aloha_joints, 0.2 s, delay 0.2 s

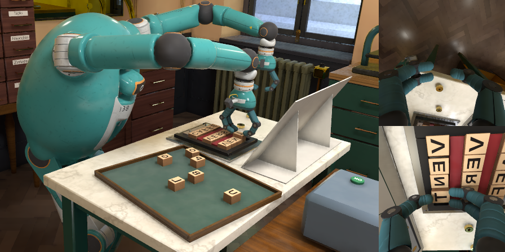R joints 117 43 -90 84 -79 79 87, 541 -50 41, 1 0 -100, -92 39 -1, 27, tips 0 -24 131, 12 20 131, -12 20 131. L joints 115 79 -95 84 -74 81 19, 557 366 80, 0 0 -100, 99 -13 -1, 28, tips 0 23 130, 12 -22 131, -12 -22 131. Torso joints 417. Base. Camera 705 -1323 523, -23 91 -34, 96 27 6
[2.012, 1.384, -1.665, 1.460, -1.286, 1.420, 0.331, 0.23, 0.000, 0.023, 0.130, 0.012, -0.022, 0.131, -0.012, -0.022, 0.131, 2.042, 0.750, -1.564, 1.470, -1.374, 1.376, 1.525, 0.21, 0.000, -0.024, 0.131, 0.012, 0.020, 0.131, -0.012, 0.020, 0.131, 0.417, 0.000, 0.000, 0.000]

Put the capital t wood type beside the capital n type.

[2.012, 1.384, -1.665, 1.460, -1.286, 1.420, 0.331, 0.22, 0.000, 0.024, 0.130, 0.012, -0.022, 0.131, -0.012, -0.022, 0.131, 2.028, 0.749, -1.569, 1.475, -1.385, 1.363, 1.528, 0.10, 0.000, -0.013, 0.125, 0.012, 0.012, 0.128, -0.012, 0.010, 0.126, 0.417, 0.000, 0.000, 0.000]
